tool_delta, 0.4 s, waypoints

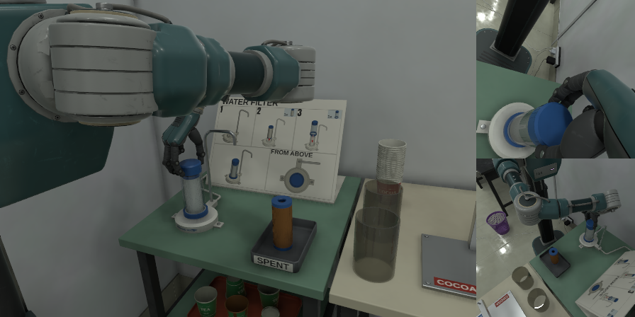R -148 334 820, 10 99 9, -73 13 -67, 51, tips 15 11 124, 23 77 125, 6 77 125, -10 40 63, -21 39 56. Camera 499, -3 37 93, 100 7 0

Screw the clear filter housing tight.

R498498500501513600485t502535492i498481496m500480494r500500496l500500497
